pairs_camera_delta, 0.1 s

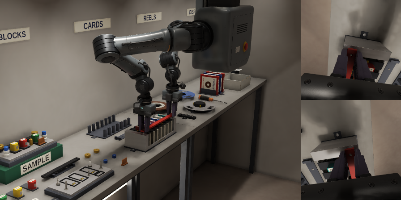R 111 70 2149, -2 96 28, 86 16 -49, 20. L -29 133 1924, -2 96 28, -86 -16 49, 20. Base. Camera 1626, 1 -96 -28

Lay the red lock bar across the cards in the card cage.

R: position x=-1 y=+10 z=+3 rotation rx=+0.1 ry=-0.1 rz=+0.1 grip=-20 | L: position x=+0 y=+10 z=+3 rotation rx=+0.0 ry=+0.1 rz=+0.0 grip=-20 | base forward=+0 left=+0 turn_left=+0.0
